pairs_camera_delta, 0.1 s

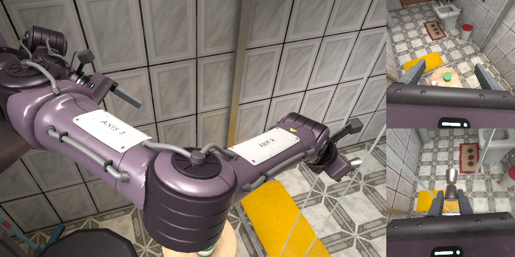R 368 91 721, 66 30 69, 38 66 -65, 27. L -155 -28 692, 82 52 25, -22 68 -70, 98. Camera 1530, -1 -72 -69

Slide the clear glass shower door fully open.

R: position x=+3 y=+15 z=+2 rotation rx=-1.9 ry=+0.7 rz=+2.1 grip=-9 | L: position x=+2 y=+1 z=-1 rotation rx=+0.1 ry=-0.1 rz=+0.1
